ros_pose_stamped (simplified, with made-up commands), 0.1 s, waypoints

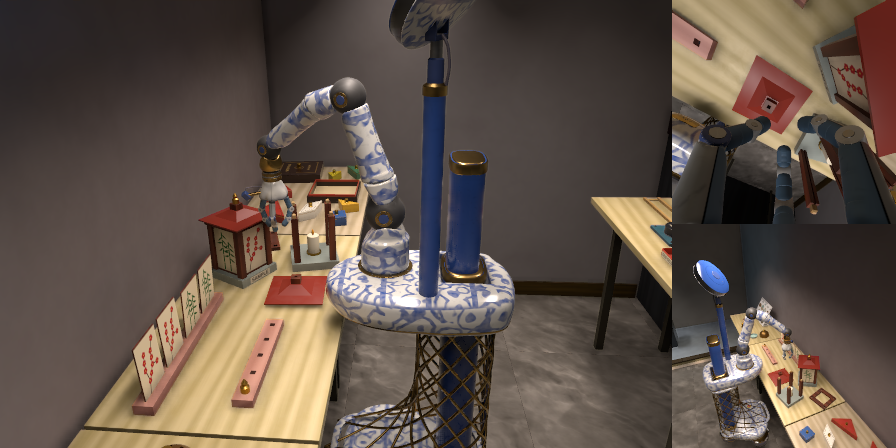R 411 -130 241, -1 0 -100, 8 -100 0, 36, tips 0 -26 147, 23 13 146, -23 13 147. Base. Camera 6 1474 920, 12 -91 -39, -99 -12 -3
pose: {position: {x: 0.4105, y: -0.1299, z: 0.2411}, orientation: {x: 0.999, y: 0.040, z: -0.006, w: 0.002}}
gripper: {position: 0.0364}
thumb: {thumb_x: 0.0000, thumb_y: -0.0261, thumb_z: 0.1468}
index: {index_x: 0.0227, index_y: 0.0132, index_z: 0.1464}
middle: {middle_x: -0.0228, middle_y: 0.0132, middle_z: 0.1468}
base: {forward: 0.0000, left: 0.0000, turn_left: 0.000}

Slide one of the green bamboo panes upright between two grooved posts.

pose: {position: {x: 0.4385, y: -0.1039, z: 0.2412}, orientation: {x: 0.988, y: 0.153, z: -0.006, w: -0.003}}
index: {index_x: 0.0230, index_y: 0.0127, index_z: 0.1463}
middle: {middle_x: -0.0228, middle_y: 0.0133, middle_z: 0.1467}
base: {forward: 0.0000, left: -0.0001, turn_left: 0.000}
